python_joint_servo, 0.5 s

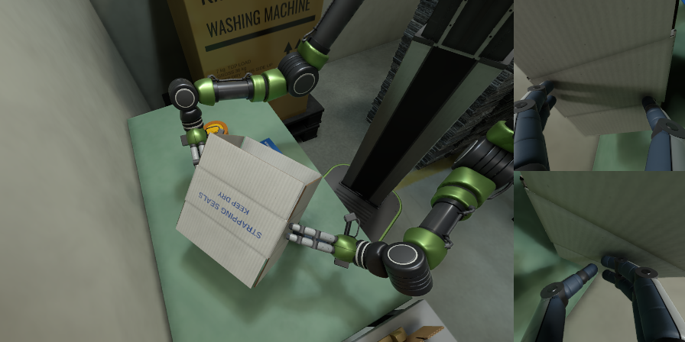R joints 27 27 76 20 -100 -81, 654 -331 976, 46 74 -50, 27 42 87, 5, tips 0 -11 146, 12 11 146, -12 11 147. L joints -4 13 81 48 -85 -53, 610 -26 979, 39 -92 -7, -34 -8 -94, 126, tips 0 72 146, 12 -72 146, -12 -71 147. Torso joints 690. Base. Camera 793 55 1553, -36 -41 -84, -69 72 -5
right.servo_j([0.463, 0.469, 1.318, 0.354, -1.742, -1.410])
right.gripper.move(0.005)
right.move_thumb(0.000, -0.011, 0.146)
right.move_index(0.012, 0.011, 0.146)
right.move_middle(-0.012, 0.011, 0.147)
left.servo_j([-0.078, 0.224, 1.421, 0.842, -1.476, -0.925])
left.gripper.move(0.126)
left.move_thumb(0.000, 0.072, 0.146)
left.move_index(0.012, -0.072, 0.146)
left.move_middle(-0.012, -0.071, 0.147)
torso.move(0.690)
base.move(0.000, 0.000, 0.000)

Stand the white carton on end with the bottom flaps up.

right.servo_j([0.479, 0.415, 1.397, 0.357, -1.779, -1.433])
right.gripper.move(0.010)
right.move_thumb(0.000, -0.012, 0.145)
right.move_index(0.012, 0.021, 0.150)
left.servo_j([-0.079, 0.232, 1.422, 0.936, -1.698, -0.626])
left.gripper.move(0.124)
left.move_thumb(0.000, 0.071, 0.146)
left.move_index(0.012, -0.070, 0.147)
base.move(0.000, 0.000, 0.001)
